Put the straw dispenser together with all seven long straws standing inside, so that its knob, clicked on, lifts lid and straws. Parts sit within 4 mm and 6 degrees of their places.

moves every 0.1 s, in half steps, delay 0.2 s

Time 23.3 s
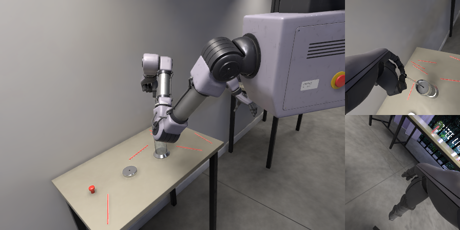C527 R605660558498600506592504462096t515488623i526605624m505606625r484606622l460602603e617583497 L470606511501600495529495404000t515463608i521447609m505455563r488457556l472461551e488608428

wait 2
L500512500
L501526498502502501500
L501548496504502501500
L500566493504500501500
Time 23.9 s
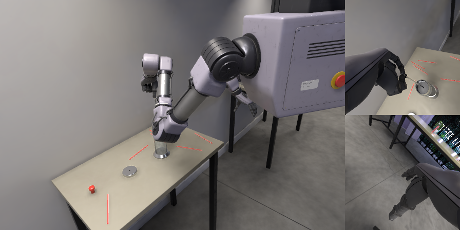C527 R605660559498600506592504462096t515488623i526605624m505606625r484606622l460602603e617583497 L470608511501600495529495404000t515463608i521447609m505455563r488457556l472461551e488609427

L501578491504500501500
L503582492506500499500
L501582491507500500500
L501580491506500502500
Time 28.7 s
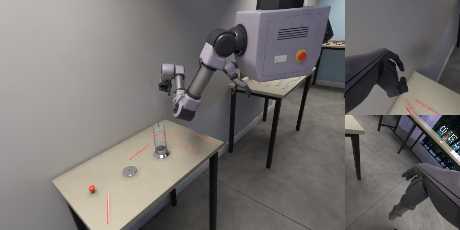C527 R620660633498600506592504462096t515488623i526605624m505606625r484606622l460602603e632583570 L485632583500600503528503404006t515469608i522439610m505456574r489460566l473462559e507615483

hold
hold
hold
hold
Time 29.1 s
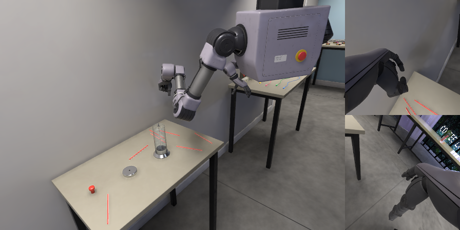C527 R620660633498600506592504462096t515488623i526605624m505606625r484606622l460602603e632583571 L485632582500600503528503404006t515469608i522439610m505456574r489460566l473462559e508615484

L494512498498502499500
L488526496497506498500
L480546491495510497500
L474566489495516494500
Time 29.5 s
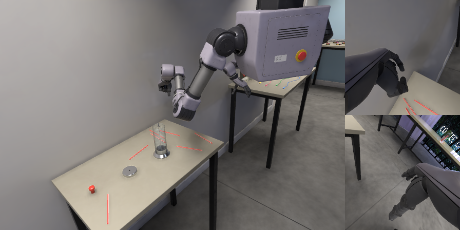C527 R620660633498600506592504462096t515488623i526605624m505606625r484606622l460602603e632583571 L485634582501600502526502404006t515469608i522439610m505456574r489460566l473462559e507615484

L466584486495520494500
L461594482495522497500
L461600480498524499500
L462602481502524501500
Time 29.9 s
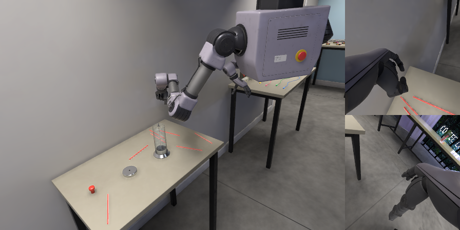C527 R620660633498600506592504462096t515488623i526605624m505606625r484606622l460602603e632583571 L478649579505600497514497401006t515469608i522439610m505456574r489460566l473462559e503613480

L462600481505522503500
L467596481504520505500
L468588483504516505500
L475572487504512505500
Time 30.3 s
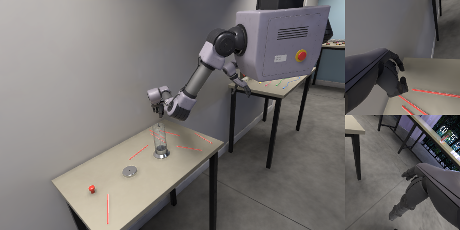C527 R620660633498600506592504462096t515488623i526605624m505606625r484606622l460602603e632583571 L470671575503600498497498400006t515469608i522439610m505456574r489460566l473462559e501612480

L482550490504508505500
L492528494
L497512498500502503500
hold
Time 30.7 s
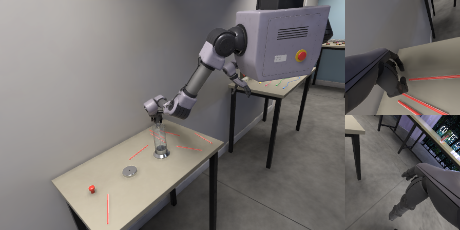C527 R620660633498600506592504462096t515488623i526605624m505606625r484606622l460602603e632583571 L465684573500600500489500401006t515469608i522439610m505456574r489460566l473462559e502612484

L500500500
hold
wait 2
L503506500
L505514496
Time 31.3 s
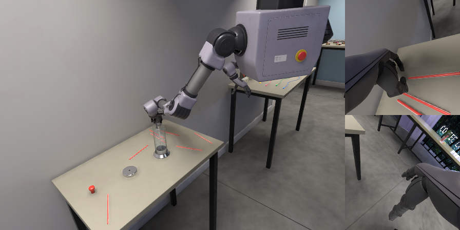C527 R620660633498600506592504462096t515488623i526605624m505606625r484606622l460602603e632583571 L465685572499600500488500401006t515469608i522439610m505456574r489460566l473462559e502612484

L509524494
L507532493
L506532495
L504528498t500499501i500502500
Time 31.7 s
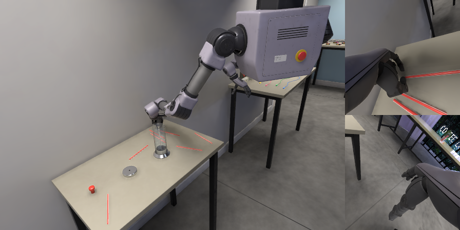C527 R620660633498600506592504462096t515488623i526605624m505606625r484606622l460602603e632583571 L466689572499600500488500401006t515469608i522439610m505456574r489460566l473462559e503613485

L500520500t500495501i500505500
L500514500t500495500
Li500505500
L501506498498500499500t500498500i500505500
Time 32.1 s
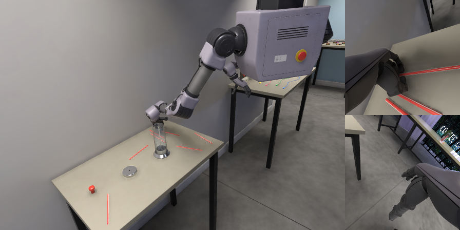C527 R620660633498600506592504462096t515488623i526605624m505606625r484606622l460602603e632583571 L467694571499600500488500401000t516465608i522443609m505456574r489460566l473462559e505614488

hold
Lt500503501i500500501
L501506496500500500500t500500499i500500499m500500499l500500499
Lt500499499i500501499m500500497r500500497l500500497
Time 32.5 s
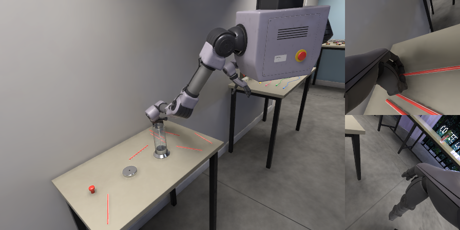C527 R620660633498600506592504462096t515488623i526605624m505606625r484606622l460602603e632583571 L467694572500600500488500401000t516464608i521446609m505456574r489460566l473462559e505614488

Lt500497499i500502499
Lt500498500i500502500m500500497r500500497
Lm500500497r500500497l500500498
hold
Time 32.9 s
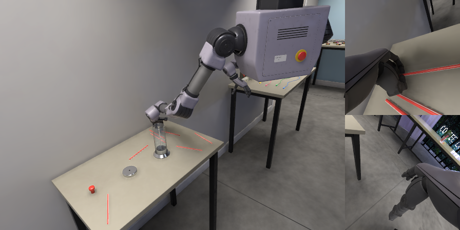C527 R620660633498600506592504462096t515488623i526605624m505606625r484606622l460602603e632583571 L467695572500600500488500401000t516463607i521447608m505456571r489460563l473462557e505614488

L501502496m500500497r500499498l500499498
L502496494497500500500
L503484492496500502500
L505464489493496507500i500503499m500500499r500499499l500499499
